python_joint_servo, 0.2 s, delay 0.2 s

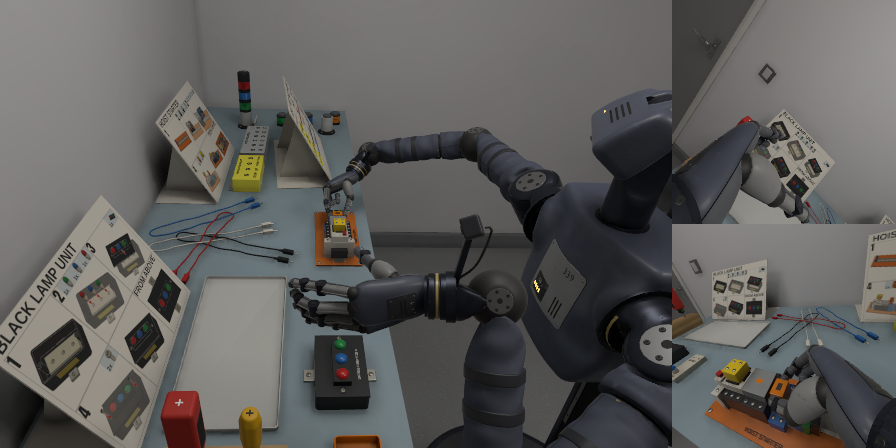R joints 56 87 -72 71 158 -60 -35, 480 -501 67, -1 73 -68, 99 8 7, 12, tips 20 28 124, 15 66 126, 6 45 63, -10 43 56, -22 42 51. L joints 53 27 -23 136 21 -92 120, 532 112 349, 63 -76 -17, -76 -64 4, 96, tips 15 12 123, 21 -106 124, 4 -106 125, -13 -107 122, -28 -104 102. Torso joints 601. Base. Camera 566 624 753, -6 -84 -54, -100 4 5
right.servo_j([0.971, 1.523, -1.260, 1.232, 2.759, -1.051, -0.604])
right.gripper.move(0.012)
right.move_thumb(0.020, 0.028, 0.124)
right.move_index(0.015, 0.066, 0.126)
right.move_middle(0.006, 0.045, 0.063)
right.move_ring(-0.010, 0.043, 0.056)
right.move_little(-0.022, 0.042, 0.051)
left.servo_j([0.920, 0.477, -0.400, 2.382, 0.374, -1.606, 2.101])
left.gripper.move(0.096)
left.move_thumb(0.015, 0.012, 0.123)
left.move_index(0.021, -0.106, 0.124)
left.move_middle(0.004, -0.106, 0.125)
left.move_ring(-0.013, -0.107, 0.122)
left.move_little(-0.028, -0.104, 0.102)
torso.move(0.601)
base.move(0.000, 0.000, 0.000)

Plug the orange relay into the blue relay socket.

right.servo_j([0.988, 1.541, -1.240, 1.255, 2.733, -1.060, -0.563])
right.gripper.move(0.023)
right.move_thumb(0.019, 0.018, 0.124)
right.move_index(0.016, 0.075, 0.125)
right.move_middle(0.006, 0.044, 0.065)
right.move_ring(-0.010, 0.042, 0.057)
right.move_little(-0.022, 0.041, 0.053)
left.servo_j([0.919, 0.478, -0.400, 2.383, 0.374, -1.606, 2.101])
